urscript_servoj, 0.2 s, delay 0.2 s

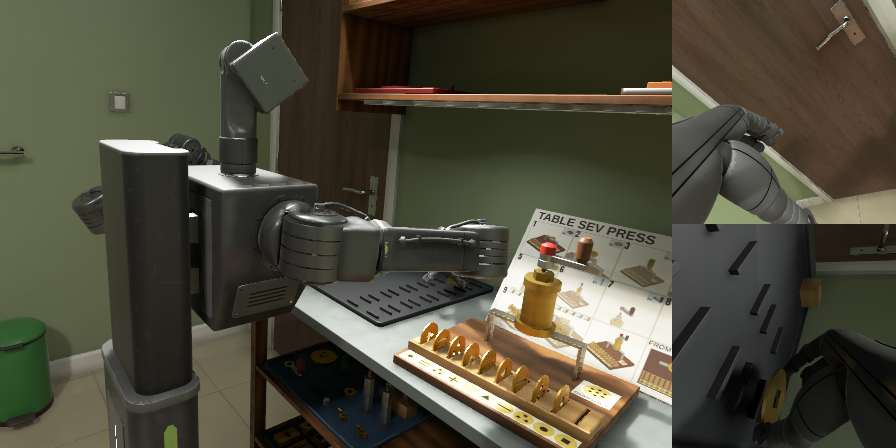R joints 85 19 -102 75 40 -33 3, 688 -7 879, 66 -24 -71, 34 94 1, 33, tips 12 8 105, 13 70 105, 6 37 53, -9 36 47, -18 35 43. L joints 115 130 -84 117 77 -63 10, 293 609 1053, 31 14 -94, -85 -40 -34, 81, tips 13 10 103, 18 -89 104, 3 -90 105, -11 -90 102, -24 -88 86. Torso joints 658. Base. Camera -286 -712 1304, 60 76 -24, 80 -60 6
servoj([1.4917, 0.3284, -1.7889, 1.3177, 0.7061, -0.5841, 0.0588]) # right
rq_move(152) # right
set_thumb([0.012, 0.008, 0.105]) # right
set_index([0.013, 0.070, 0.105]) # right
set_middle([0.006, 0.037, 0.053]) # right
set_ring([-0.009, 0.036, 0.047]) # right
set_little([-0.018, 0.035, 0.043]) # right
servoj([2.0041, 2.2716, -1.4711, 2.0489, 1.3405, -1.1009, 0.1793]) # left
rq_move(0) # left
set_thumb([0.013, 0.010, 0.103]) # left
set_index([0.018, -0.089, 0.104]) # left
set_middle([0.003, -0.090, 0.105]) # left
set_ring([-0.011, -0.090, 0.102]) # left
set_little([-0.024, -0.088, 0.086]) # left
set_torso([0.658])
set_base([0.000, 0.000, 0.0000])

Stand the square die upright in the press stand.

servoj([1.5125, 0.3366, -1.7858, 1.3383, 0.7266, -0.5998, 0.0509]) # right
rq_move(198) # right
set_thumb([0.013, 0.019, 0.104]) # right
set_index([0.013, 0.059, 0.105]) # right
set_little([-0.018, 0.034, 0.043]) # right
set_base([0.000, 0.000, -0.0001])
